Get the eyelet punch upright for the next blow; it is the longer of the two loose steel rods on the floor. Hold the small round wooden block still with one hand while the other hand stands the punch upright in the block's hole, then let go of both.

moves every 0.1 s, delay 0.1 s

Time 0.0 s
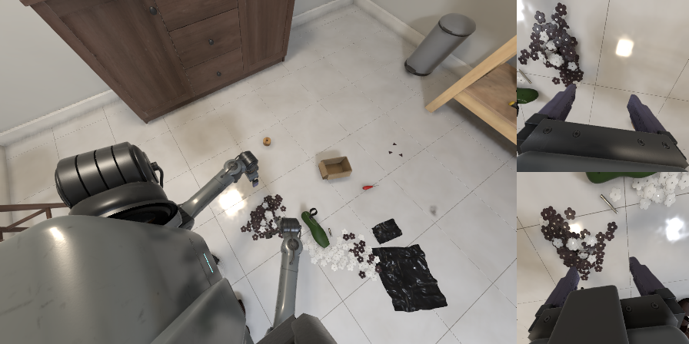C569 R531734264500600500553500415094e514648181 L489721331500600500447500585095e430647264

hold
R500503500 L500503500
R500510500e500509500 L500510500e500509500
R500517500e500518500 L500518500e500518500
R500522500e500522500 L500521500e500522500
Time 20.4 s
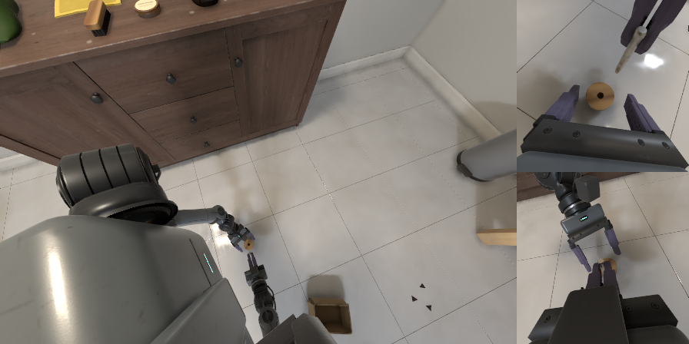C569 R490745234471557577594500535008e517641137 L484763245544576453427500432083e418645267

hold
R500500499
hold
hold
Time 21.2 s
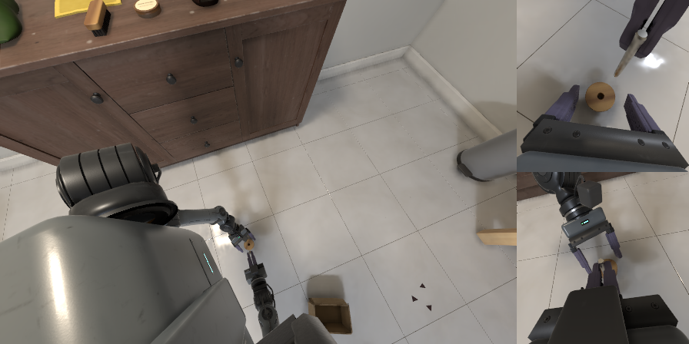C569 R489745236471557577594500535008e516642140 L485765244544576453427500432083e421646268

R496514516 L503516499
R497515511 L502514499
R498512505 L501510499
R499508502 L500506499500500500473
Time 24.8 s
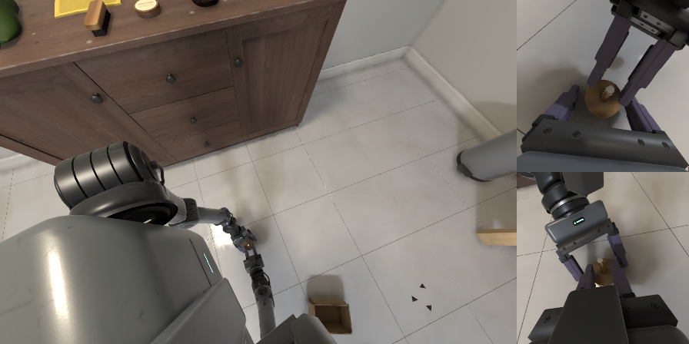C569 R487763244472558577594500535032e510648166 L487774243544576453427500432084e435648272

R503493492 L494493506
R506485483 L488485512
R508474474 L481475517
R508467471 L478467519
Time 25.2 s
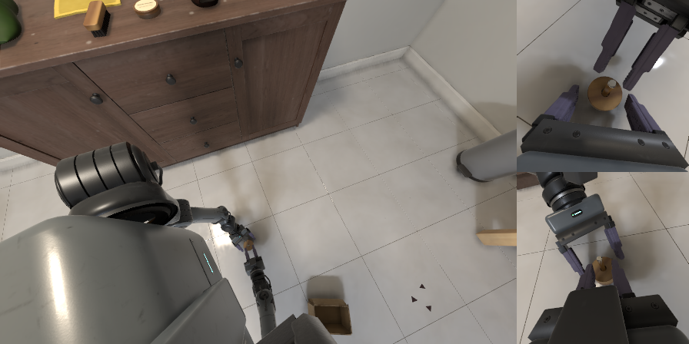C569 R488760240472558577594500535032e512647157 L484770246544577453427500432084e427647271

R508466474 L480466518e454485499
R507470481 L486471516
R506478490 L492478513
R505485495 L496486509
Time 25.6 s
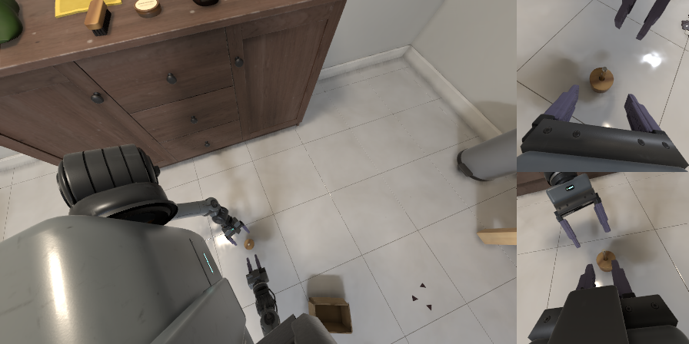C569 R491746229472558576594500535032e517640135 L476756254543577453427500432084e408641270

R503493498 L499493504
L500498500500500500500
R499500500
hold
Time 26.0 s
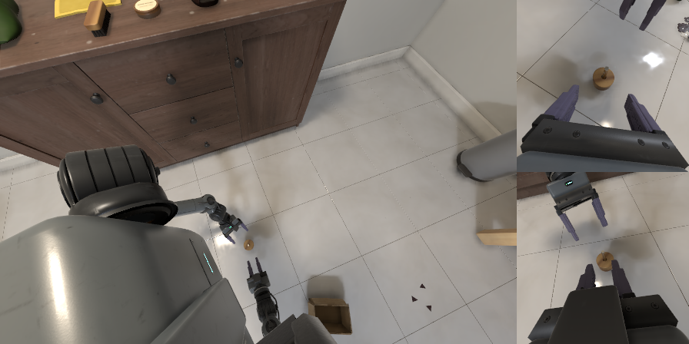C569 R493742227472558577594500535032e518638131 L475752256544577453427500432084e404639269

hold
hold
hold
hold
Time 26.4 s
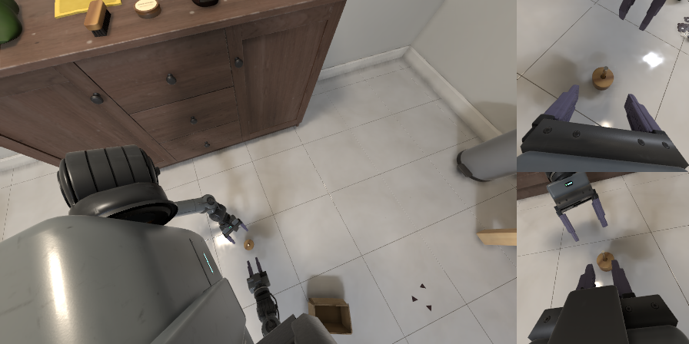C569 R492742227472558577594500535032e518638131 L475752256544577453427500432084e404639269

hold
hold
hold
hold
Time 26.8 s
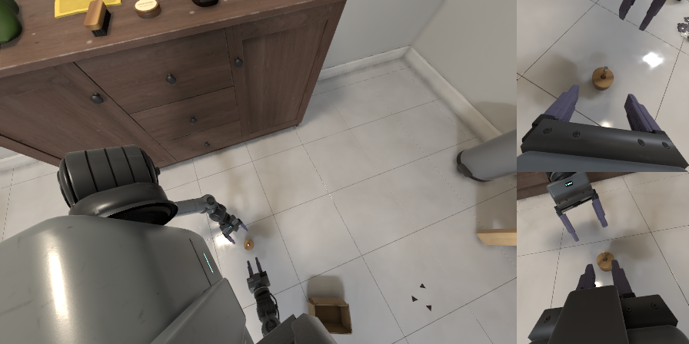C569 R493742227472558577594500535032e518638131 L475752256544577453427500432084e404639269

done
